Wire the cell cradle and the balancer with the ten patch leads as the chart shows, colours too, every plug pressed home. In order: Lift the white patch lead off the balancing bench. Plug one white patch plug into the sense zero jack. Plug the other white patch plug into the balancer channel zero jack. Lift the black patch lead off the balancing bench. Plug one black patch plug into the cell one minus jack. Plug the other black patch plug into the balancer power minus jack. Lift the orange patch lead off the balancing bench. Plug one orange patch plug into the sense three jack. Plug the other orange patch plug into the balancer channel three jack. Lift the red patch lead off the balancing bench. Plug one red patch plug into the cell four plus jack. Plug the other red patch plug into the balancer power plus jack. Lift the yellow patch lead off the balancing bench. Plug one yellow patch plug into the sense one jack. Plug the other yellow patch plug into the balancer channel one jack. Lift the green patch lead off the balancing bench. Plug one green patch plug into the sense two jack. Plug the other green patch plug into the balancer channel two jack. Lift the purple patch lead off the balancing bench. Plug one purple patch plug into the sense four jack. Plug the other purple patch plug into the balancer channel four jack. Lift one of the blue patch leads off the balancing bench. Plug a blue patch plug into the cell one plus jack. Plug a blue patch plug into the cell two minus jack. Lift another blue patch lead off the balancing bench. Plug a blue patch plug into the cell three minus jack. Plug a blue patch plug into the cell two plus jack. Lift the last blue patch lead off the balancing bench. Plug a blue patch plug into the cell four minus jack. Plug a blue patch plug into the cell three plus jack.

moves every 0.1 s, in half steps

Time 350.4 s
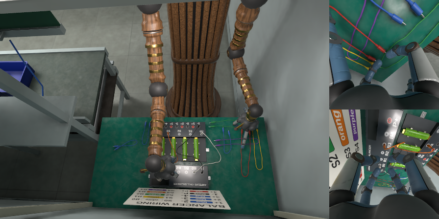C566 R469802283515599503558489581040t500470679i530500679m500530679r471500679e462746385 L600855358499600495403500522023t500521663i646500658m500478663r354500657e585777465

L503472522
L503486512e508498504
hold
hold
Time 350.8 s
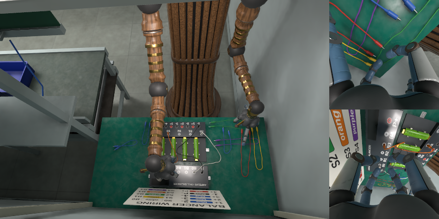C566 R469802283515599503558489581040t500470679i530500679m500530679r471500679e462746385 L601851360499600495403500522021t500520663i646500658m500480663r354500657e587776468

hold
L496518492500498500500
L493538482500496500500
L493542480500496500500
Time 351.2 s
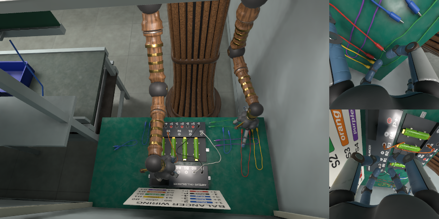C566 R469802283515599503558489581040t500470679i530500679m500530679r471500679e462746385 L600856358499600495402500521021t500520663i646500658m500480663r354500657e586777465

L493538482498496500500
L496530490
L498520498
L500516500
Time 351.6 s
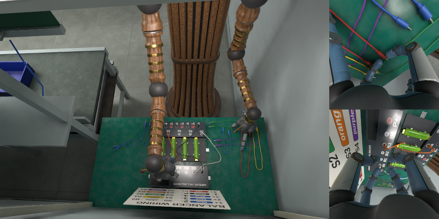C566 R469802283515599503558489581040t500470679i530500679m500530679r471500679e462746385 L599863355499600495402500519021t500520663i646500658m500480663r354500657e585777461

L500516502
hold
L500508504
Lm499495503
